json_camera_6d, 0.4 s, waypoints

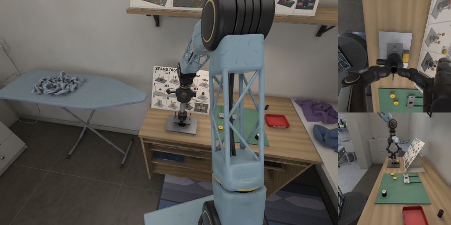R 85 -13 998, 0 70 71, 17 -70 69, 16, tips 0 -22 158, 30 115 165, 0 17 160, -30 111 167. Camera 1638, 0 -70 -71
{"arm": {"position": [0.085, -0.013, 0.998], "rotation": [-0.985, -0.122, 0.119, 0.170, -0.699, 0.694], "gripper": 0.016, "thumb": [0.000, -0.022, 0.158], "index": [0.030, 0.115, 0.165], "middle": [0.000, 0.017, 0.160], "ring": [-0.030, 0.111, 0.167]}}

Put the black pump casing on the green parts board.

{"arm": {"position": [0.085, -0.047, 0.964], "rotation": [-0.985, -0.122, 0.119, 0.170, -0.699, 0.695], "gripper": 0.001, "thumb": [0.000, -0.015, 0.155], "index": [0.030, 0.112, 0.167], "middle": [0.000, 0.005, 0.154], "ring": [-0.030, 0.106, 0.171]}}
